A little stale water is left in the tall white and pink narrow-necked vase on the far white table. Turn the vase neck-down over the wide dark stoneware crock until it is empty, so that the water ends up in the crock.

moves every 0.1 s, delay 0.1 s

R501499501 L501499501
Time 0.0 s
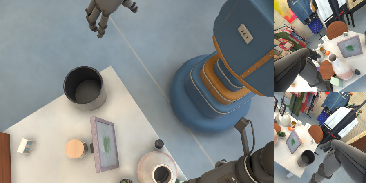C576 R483657343500600500417500445096t517487622i529606624m506607625r482607621e504646427 L541673241500600500583500555096t517513622i529394623m506393625r482393621e626660228

Lt500501499i500498499
Lt500508497i501491496m500495498r500498499
Lt500516492i502484491m500490494r499492495
Lt500520488i502479485m500481487r498485490
Lt500517488i502483487m500481486r498483488
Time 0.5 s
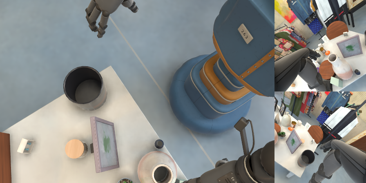C576 R483657343500600500417500445096t517487622i529606624m506607625r482607621e504646427 L541673241500600500583500555096t517520619i530388621m506389622r482391620e626660228

hold
Lt500504495i501495494m500493494r499492494
Lr499494495
hold
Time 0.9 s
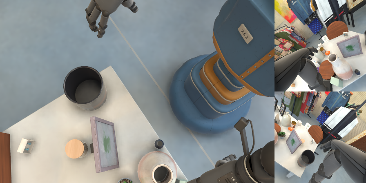C576 R483657343500600500417500445096t517487622i529606624m506607625r482607621e504646427 L541673241500600500583500555096t517536608i532371608m506370609r480374608e626660228

R503501496500498502500t500504501i500496501m500495500r500495500 L501501503498501500500
R505505489500495505500 L500505507494502500500
R507509483500491509500i500496501m500495500r500495500 L499509512490504499500t500501499
R509512478500489511500t500504501i500497500m500499500r500496500 L499512515488505499500
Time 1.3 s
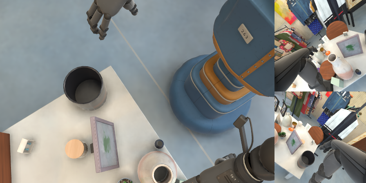C576 R483658341497600500419497442096t517490623i529602624m506603625r482603621e504646426 L540674243500600496584502554096t517536607i532370606m506369607r480369604e626660228

R510513476501488512500t500511502i500494501m500498500 L499514516487505499500
R511513475501487513500t500503501i500498500m500497500 L499515516486505499500
R513514475500486513500t500507501i500497501 L500516516485505498500
R513513475500486513500t500513501i500493501m500496500 L500517515485506498500
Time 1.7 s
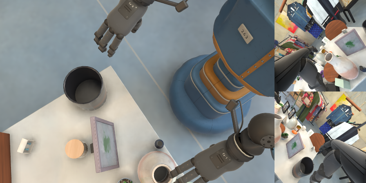C576 R486664330479598499432484428085t517498624i528598625m506601625r483599621e503649422 L539680248501597476588510546096t517536607i532370606m506369607r480369604e622661229

R513513476501486513500t500498499i500501500m500499500e498503488 L499517514486506498500
R514513476501487513500e498503487 L499518514486505498500
R514512476501487513500m500501500 L500518513486505498500
R514512476501486513500 L500518513486505498500
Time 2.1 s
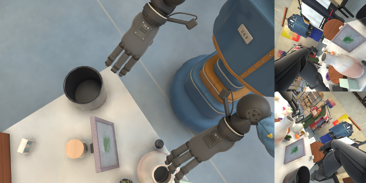C576 R491670319460591494453474416082t517499624i528597625m506598625r483599621e501651417 L539688254501589455592517536096t517536607i532370606m506369607r480369604e617663231

R515513477500486513500t500498500 L499519512486505498500
R515512477500487513500 L499520511486504498500
R515513477501487513500 L499520510486504498500e486503507
R516513476501487513500 L499520509486504498500
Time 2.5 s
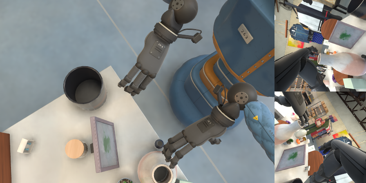C576 R497676308445582485478468408087t517495624i528599625m506598625r483599621e500655410 L538697258500577436595520525096t517536607i532370606m506369607r480369604e611666234

R517513476501487514500 L498520508486504497500
R516513476501486514500e500506484 L498522508486504497500
R516515476501486513500 L497522507486504497500
R517515476500487513500 L497522506486503497500
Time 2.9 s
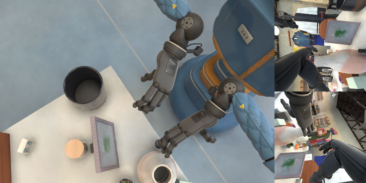C576 R503682297433569473504468405087t517495624i528599625m506599625r483599621e500658403 L536706261499562421597520514096t517536607i532370606m506369607r480369604e604668238

R517516475500487514500 L496523504486503497500
R517516474501487514500 L495523503487503497500
R517517474501487514500 L495523502487502497500
R518518473500487514500e504512479 L494524502487502496500e484510516
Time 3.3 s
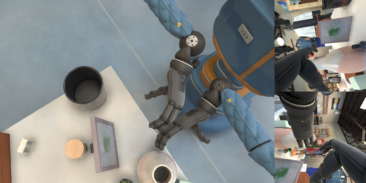C576 R510689285427555460529472409087t517495624i528599625m506599625r483599621e501663394 L534716262497544410598518506096t517536607i532370606m506369607r480369604e597673243

R518520472500488514500e505512477 L492524501487502496500e484510517
R518521472500488514500e506514476 L491525500487502496500e486513517
R518523471500488514500 L490526498487501495500e490521515
R518523469500488515500 L489525497487500495500e495529513
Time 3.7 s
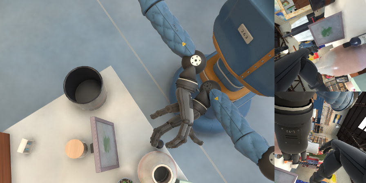C576 R518698272425539446551481416087t517495624i528599625m506599625r483599621e503669384 L530727262497525403599512500096t517536607i532370606m506369607r480369604e590678251

R517524470500489514500 L489525496488500495500e498531512
R516523473500490512500 L488522496490500495500e499528511
R513519477500492511500 L490518496492500496500e501524509
R510515482500494509500 L492514497494500497500e503521507
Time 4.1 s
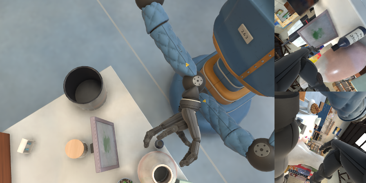C576 R525708258429523434567494426087t517495624i528599625m506599625r483599621e508676373 L525737260499507400600504499096t517536607i532370606m506369607r480369604e588691256

R507509489500496505500 L495508498496500498500e502514505
R504503497 Le501506502
hold
hold
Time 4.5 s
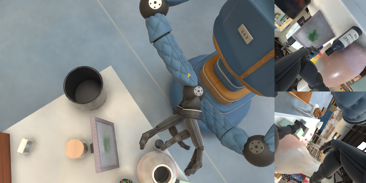C576 R528713252431517429572500430087t517495624i528599625m506599625r483599621e511680369 L522742259500500400600500500096t517536607i532370606m506369607r480369604e589697259

R500499501 L501499500
hold
hold
R501497501 L501497501
hold
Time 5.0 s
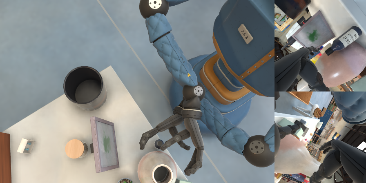C576 R528713252431517429572500430087t517495624i528599625m506599625r483599621e511680369 L522742259499500400600500499096t517536607i532370606m506369607r480369604e589697258

hold
R499499500 L501499499
R494501495 L499499492e505504496
R489502490 L496500484499500499500e510507492
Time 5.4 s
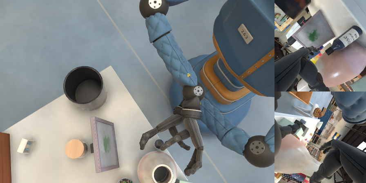C576 R528713252431517429572500430087t517495624i528599625m506599625r483599621e511680369 L522741258499500400600500499096t517536607i532370606m506369607r480369604e589696258

R486503485 L495500478e512508490
R483504483 L494499476e512506490
R484503484 L494498477e509503492
R486501486 L495498480e505499493
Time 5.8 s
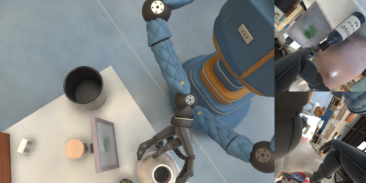C576 R520715245431517430571500430087t517495624i528599625m506599625r483599621e513682366 L519742248500500400600499500096t517536607i532370606m506369607r480369604e594699254

R490501490 L497498485
R492501494 L497498490
R497499497 L499498495
hold
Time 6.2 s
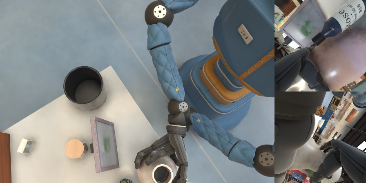C576 R516716240431517430572500430087t517495624i528599625m506599625r483599621e515684363 L518742242499500400600499499096t517536607i532370606m506369607r480369604e596699252

R501498501
Rt500502500i500499500m500497500r500498500
R500499501500501501500t500504500i500496500m500495500r500495500
Rt500504500m500495500
R501498501500500500500t500504500i500497500m500495500r500495500
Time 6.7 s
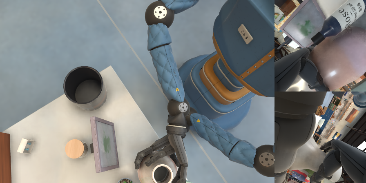C576 R516716240431517430571500430083t517497624i528597625m506596625r483597621e515684363 L518742242499500400600499499096t517536607i532370606m506369607r480369604e596699251

Rt500504500i500497500m500495500r500495500
Rt500504500m500495500r500495500
Rt500504500i500497500m500495500r500495500 Li500500501
Rt500503500i500497500m500495500r500495500
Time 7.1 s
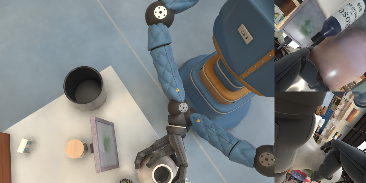C576 R516716240431517430571500430073t517502624i528593625m506590625r484590621e515684363 L518742242499500400600499499096t517536607i532370606m506369607r480369604e596699251

Rt500503500m500495500r500495500
Rt500503500i500497500m500495500r500495500
Rt500503500i500497500m500495500r500495500 Li500501500
Rt500503500m500495500r500495500
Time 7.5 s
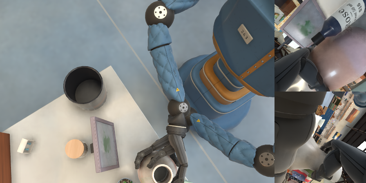C576 R516716240431517430571500430065t517505624i527590625m506584625r484584621e515684363 L518742242499500400600499499096t517536607i532369606m506369607r480369604e596699252

Rt500499500i500497500m500501500r500495500 Li500501500
Ri500497500m500501500r500499500
Rr500501500
Ri500497500
Rt500499500i500497500
Ri500496500
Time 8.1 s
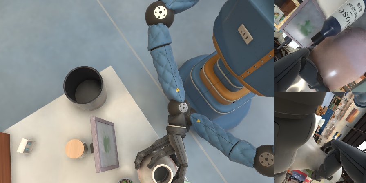C576 R516716240431517430571500430062t517505624i527584625m506583625r484582621e515684363 L518742242499500400600499499096t517536607i532370606m506369607r480369604e596699251

Ri500501500
Rt500516499i500493499m500495499r500498500
Rt502533496i499484498m500490498r500496499
Rt503544490i498477496m500487497r500494499 Li500501501
Ri498477496r500493499
Rt504543489i498474495m500484497
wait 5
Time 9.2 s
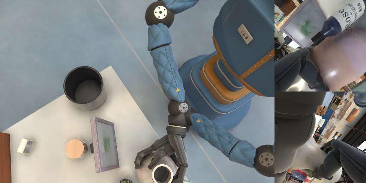C576 R516716240430517430571500429056t517509624i527582625m506581625r484581621e515683363 L518742242499500400600499499096t517536607i532370606m506369607r480369604e596699252

R502498502
R503497501 L501498501
hold
hold
R496496505498500497500 L497497503498500498500i500499500
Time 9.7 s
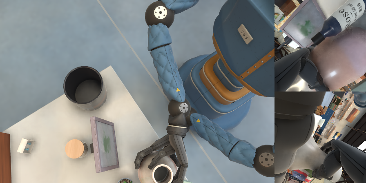C576 R516716240431517430571500430056t517509624i527582625m506581625r484581621e515683363 L518742242499500400600499499096t517536607i532371607m506369607r480369604e596699251

R489495509496500495500 L493496506497500495500
R481494513495500493500 L489495508496500492500
R477493515494500491500 L487495510495500491500
R473494517493500489500 L485495511493500490500
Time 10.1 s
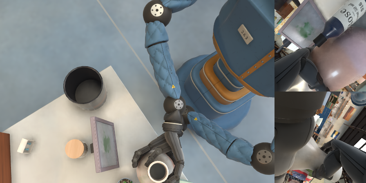C576 R512715242432519429571493430056t516509624i527582625m506581625r484581621e513687367 L515741243499496400600492500096t517536607i532370607m506369607r480369604e593698254

R471494518492500487500 L483494511493500488500
R470495519492500487500 L482494512493501487500
R471494519492500487500 L483495512493501487500
R474495518491501487500 L485496511492501487500
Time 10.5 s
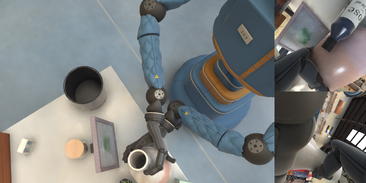C576 R499715250436524427568473432056t517509624i527581625m506581625r484580621e511698378 L507739248498486401597474501096t517536607i532370607m506369607r480369604e587697261

R476496517491502487500 L488497510492502487500i500501500e488496518
R479499517491503487500 L491500509493503488500
R482498517490505487500t504545488i498477495m500486497 L494500508493504488500
R487491518490507488500 L498492507492506488500i500503502
